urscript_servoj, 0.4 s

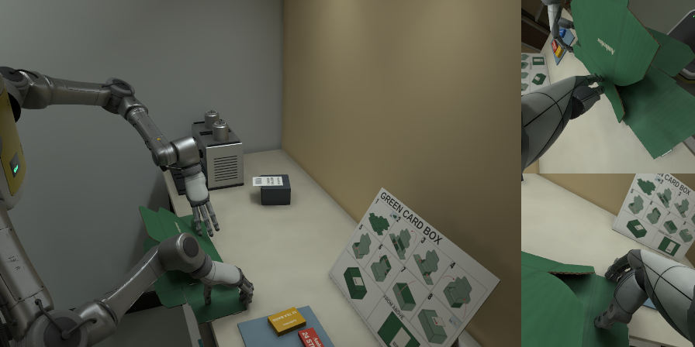R joints 16 39 -46 106 7 -64 72, 585 -219 838, 4 16 -99, 98 -17 1, 75, tips 10 -2 133, 25 91 136, 8 88 133, -11 97 131. L joints 60 51 -86 107 62 -47 -21, 594 158 884, 22 29 -93, -1 95 30, 35, tips 30 -105 101, 38 -147 112, 5 -165 110, -19 -156 105. Torso joints 841. Base. Camera 376 -1119 1651, 29 85 -43, 95 -32 -1
servoj([0.2879, 0.6805, -0.8075, 1.8549, 0.1266, -1.1120, 1.2499]) # right
rq_move(70) # right
set_thumb([0.010, -0.002, 0.133]) # right
set_index([0.025, 0.091, 0.136]) # right
set_middle([0.008, 0.088, 0.133]) # right
set_ring([-0.011, 0.097, 0.131]) # right
servoj([1.0452, 0.8830, -1.4978, 1.8592, 1.0856, -0.8136, -0.3582]) # left
rq_move(168) # left
set_thumb([0.030, -0.105, 0.101]) # left
set_index([0.038, -0.147, 0.112]) # left
set_middle([0.005, -0.165, 0.110]) # left
set_ring([-0.019, -0.156, 0.105]) # left
set_torso([0.841])
set_base([0.000, 0.000, 0.0000])

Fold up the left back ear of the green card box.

servoj([0.2675, 0.6575, -0.8094, 1.8125, 0.0840, -1.0732, 1.2721]) # right
rq_move(106) # right
set_thumb([0.011, 0.010, 0.134]) # right
set_index([0.025, 0.093, 0.136]) # right
set_middle([0.006, 0.096, 0.136]) # right
servoj([1.0624, 0.8223, -1.3818, 1.5207, 1.7517, -0.8184, -0.9721]) # left
rq_move(167) # left
set_thumb([0.031, -0.105, 0.101]) # left
set_index([0.037, -0.148, 0.110]) # left
set_middle([0.005, -0.166, 0.110]) # left
set_ring([-0.019, -0.156, 0.106]) # left
set_torso([0.840])
set_base([0.000, 0.000, -0.0001])
